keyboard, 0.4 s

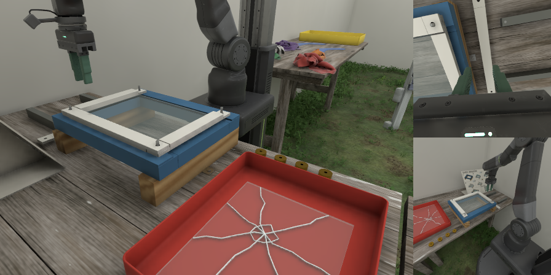R -334 187 706, 0 100 -1, -76 1 64, 38. Base. Camera 336, 0 46 89, 100 -1 0

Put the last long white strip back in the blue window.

> a4 w6 q3
